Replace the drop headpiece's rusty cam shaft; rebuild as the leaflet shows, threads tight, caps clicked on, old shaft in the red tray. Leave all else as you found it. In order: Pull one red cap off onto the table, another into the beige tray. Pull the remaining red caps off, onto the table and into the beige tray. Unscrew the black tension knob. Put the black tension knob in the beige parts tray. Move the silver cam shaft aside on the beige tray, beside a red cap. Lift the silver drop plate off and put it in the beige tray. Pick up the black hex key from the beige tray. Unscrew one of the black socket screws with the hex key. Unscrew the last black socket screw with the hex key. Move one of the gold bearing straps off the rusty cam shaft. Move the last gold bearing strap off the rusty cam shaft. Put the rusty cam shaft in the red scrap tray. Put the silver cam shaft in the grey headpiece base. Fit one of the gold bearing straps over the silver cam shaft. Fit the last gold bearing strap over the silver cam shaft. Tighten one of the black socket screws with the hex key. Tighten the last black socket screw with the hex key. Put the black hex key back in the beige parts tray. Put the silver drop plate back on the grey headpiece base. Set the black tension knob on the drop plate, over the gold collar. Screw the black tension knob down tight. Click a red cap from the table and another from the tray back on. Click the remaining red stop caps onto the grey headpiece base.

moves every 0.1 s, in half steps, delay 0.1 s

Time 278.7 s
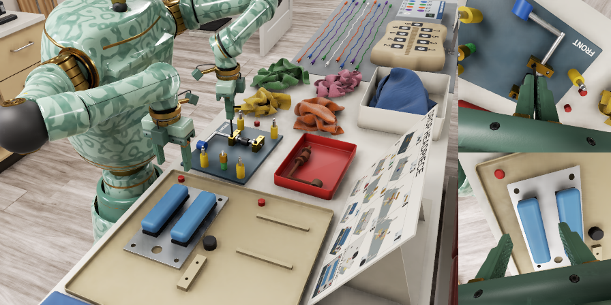C535 R459650459500600500590500456064e406588409 L493655522500600500500500600005e525588586

L499498497499380497500
L498500499498386499500
L500500500500428500500
L500500500
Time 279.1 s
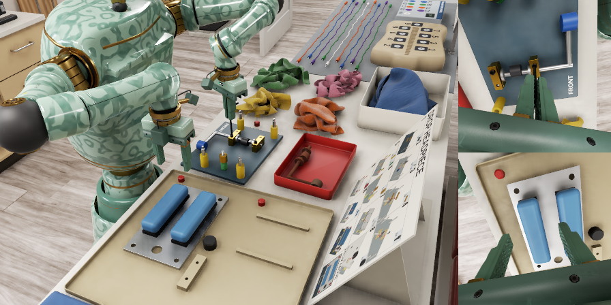C535 R459650459500600500590500456064e406588409 L493655522500600500432500574005e525593586

L497502501500496500500
L497502501
L499504502
L500506500
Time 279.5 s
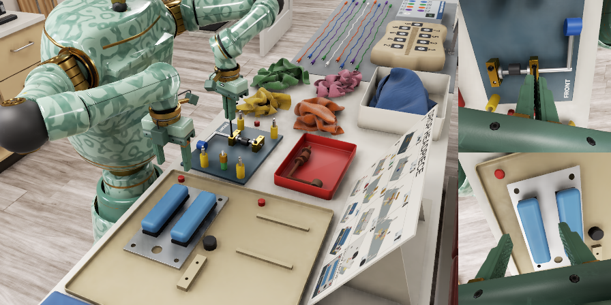C535 R459650459500600500590500456064e406588409 L493656522500600500431500572005e525593586

hold
hold
hold
L499500502501512498500
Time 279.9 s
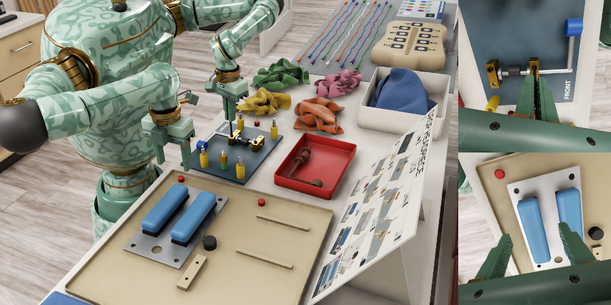C535 R459650459500600500590500456064e406588409 L493656521500600500431500572005e526594586

L499500502501524498500
L499500502500536500500
L499500502500542500500
L499500502500546500500
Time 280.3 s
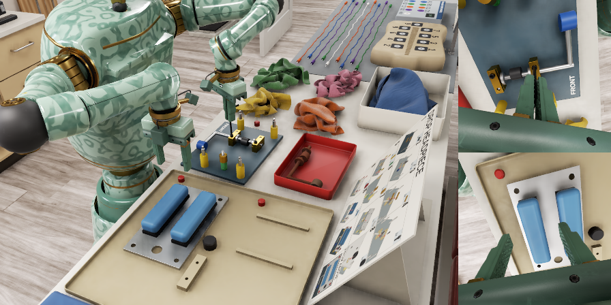C535 R459650459500600500590500456064e406588409 L493656522500600500451500587005e525592586

L499500502500546500500
L499500502500548500500
L499500502500546500500
L499500502502546501500
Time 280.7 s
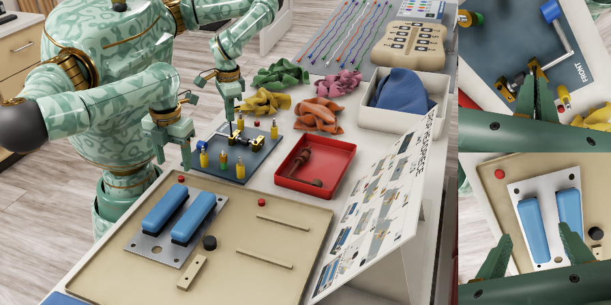C535 R459650459500600500590500456064e406588409 L492656522500600499483500599005e525590586

L501498503502546501500
L501498503500546500500
L499498502500546500500
L499500502501546498500
